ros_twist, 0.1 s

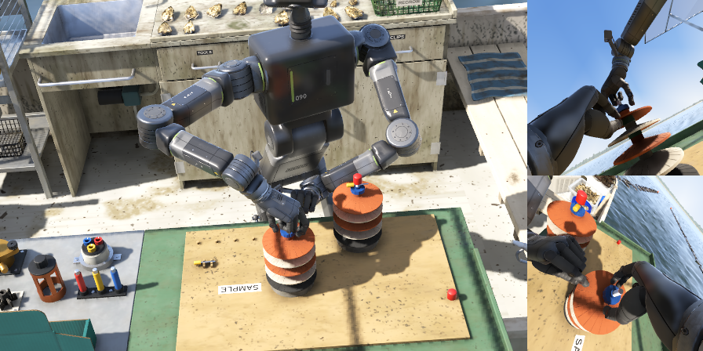R 491 -259 209, -1 0 -100, 52 85 -1, 46, tips 15 16 124, 24 78 126, 7 77 126, -10 40 66, -22 39 60. L 438 -223 172, 81 -54 -21, -17 12 -98, 0, tips 15 -40 124, 17 -53 125, 7 -45 63, -10 -43 56, -22 -42 51. Base. Camera 1807 -693 1538, -74 22 -64, 34 94 -8

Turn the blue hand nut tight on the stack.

right_twist: {linear: {x: 0.000, y: 0.000, z: 0.000}, angular: {x: -0.01, y: 0.01, z: 1.84}}
right_gripper: {position: 0.046}
right_thumb: {thumb_x: 0.000, thumb_y: 0.000, thumb_z: 0.000}
right_index: {index_x: 0.000, index_y: 0.000, index_z: 0.000}
right_middle: {middle_x: 0.000, middle_y: 0.000, middle_z: 0.000}
right_ring: {ring_x: 0.000, ring_y: 0.000, ring_z: 0.000}
right_little: {little_x: 0.000, little_y: 0.000, little_z: 0.000}
left_twist: {linear: {x: 0.000, y: 0.000, z: 0.000}, angular: {x: 0.00, y: 0.00, z: 0.00}}
left_gripper: {position: 0.000}
left_thumb: {thumb_x: 0.000, thumb_y: 0.000, thumb_z: 0.000}
left_index: {index_x: 0.000, index_y: 0.000, index_z: 0.000}
left_middle: {middle_x: 0.000, middle_y: 0.000, middle_z: 0.000}
left_ring: {ring_x: 0.000, ring_y: 0.000, ring_z: 0.000}
left_little: {little_x: 0.000, little_y: 0.000, little_z: 0.000}
cmd_vel: {linear: {x: 0.000, y: 0.000}, angular: {z: 0.00}}
